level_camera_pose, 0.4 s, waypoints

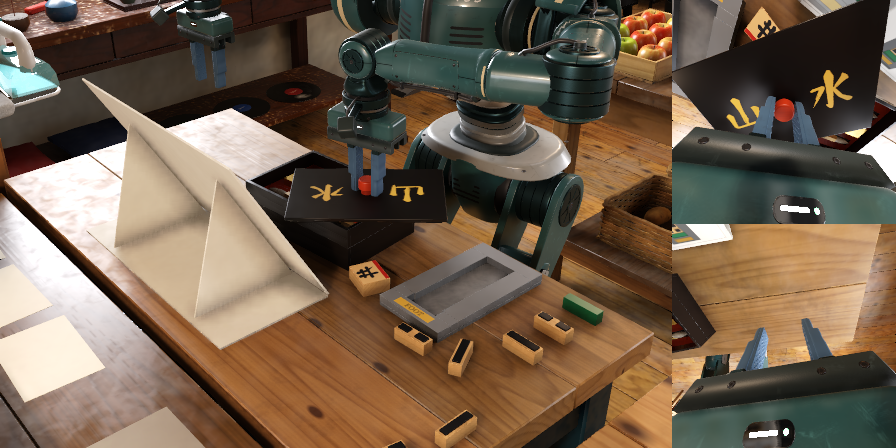R -248 574 1517, 0 100 0, -71 0 71, 48. L 34 618 1161, 0 100 1, -83 0 55, 25. Base. Camera 745, -1 51 86, 100 2 0
R438644629500600500429500571048 L509655540500600501417500555025 B500500500

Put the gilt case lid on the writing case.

R438644629500600501429499571048 L501655552500600500447500585000
